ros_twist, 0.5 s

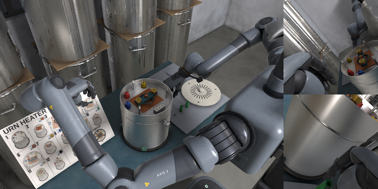R 479 -69 126, 0 0 -100, 47 88 0, 2, tips 16 34 124, 25 60 125, 6 44 65, -13 42 58. L 523 367 373, 10 -33 -94, -26 90 -35, 20, tips 17 -29 123, 25 -65 125, 6 -65 124, -14 -66 121. Base. Camera -51 624 991, 52 -48 -70, -67 -74 0

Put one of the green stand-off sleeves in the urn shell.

right_twist: {linear: {x: 0.082, y: 0.023, z: 0.221}, angular: {x: 0.00, y: 0.00, z: -0.19}}
right_gripper: {position: 0.000}
right_thumb: {thumb_x: 0.000, thumb_y: 0.000, thumb_z: 0.000}
right_index: {index_x: 0.000, index_y: 0.000, index_z: 0.000}
right_middle: {middle_x: 0.000, middle_y: 0.000, middle_z: 0.000}
right_ring: {ring_x: 0.000, ring_y: 0.003, ring_z: -0.002}
left_twist: {linear: {x: 0.000, y: 0.000, z: 0.000}, angular: {x: 0.00, y: 0.00, z: 0.00}}
left_gripper: {position: 0.020}
left_thumb: {thumb_x: 0.000, thumb_y: 0.000, thumb_z: 0.000}
left_index: {index_x: 0.000, index_y: 0.000, index_z: 0.000}
left_middle: {middle_x: 0.000, middle_y: 0.000, middle_z: 0.000}
left_ring: {ring_x: 0.000, ring_y: 0.000, ring_z: 0.000}
cmd_vel: {linear: {x: 0.000, y: 0.000}, angular: {z: 0.000}}
